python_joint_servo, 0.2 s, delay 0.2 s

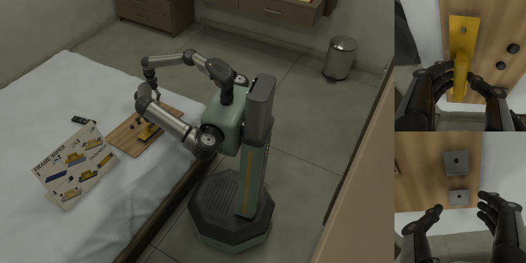R joints 100 23 -124 48 -72 26 130, 690 -320 78, 1 -1 -100, 97 -22 1, 68, tips 0 -44 145, 23 42 147, 0 42 147, -23 42 147. L joints 110 -4 -124 73 -53 33 -21, 573 -70 102, -5 -13 -99, 97 -24 -2, 20, tips 0 19 144, 23 -19 146, 0 -18 147, -23 -18 147. Torso joints 452. Base. Camera -367 1257 1648, 30 -63 -72, -92 -39 -3
right.servo_j([1.746, 0.399, -2.165, 0.842, -1.263, 0.446, 2.264])
right.gripper.move(0.068)
right.move_thumb(0.000, -0.044, 0.145)
right.move_index(0.023, 0.042, 0.147)
right.move_middle(0.000, 0.042, 0.147)
right.move_ring(-0.023, 0.042, 0.147)
left.servo_j([1.923, -0.070, -2.167, 1.274, -0.924, 0.576, -0.367])
left.gripper.move(0.020)
left.move_thumb(0.000, 0.019, 0.144)
left.move_index(0.023, -0.019, 0.146)
left.move_middle(0.000, -0.018, 0.147)
left.move_ring(-0.023, -0.018, 0.147)
torso.move(0.452)
base.move(0.000, 0.000, 0.000)

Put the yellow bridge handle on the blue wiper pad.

right.servo_j([1.746, 0.399, -2.165, 0.841, -1.263, 0.447, 2.263])
left.servo_j([1.907, -0.072, -2.172, 1.270, -0.917, 0.563, -0.368])
left.gripper.move(0.005)
left.move_thumb(0.000, 0.004, 0.138)
left.move_index(0.023, -0.014, 0.145)
left.move_middle(0.000, -0.006, 0.143)
left.move_ring(-0.023, -0.013, 0.145)
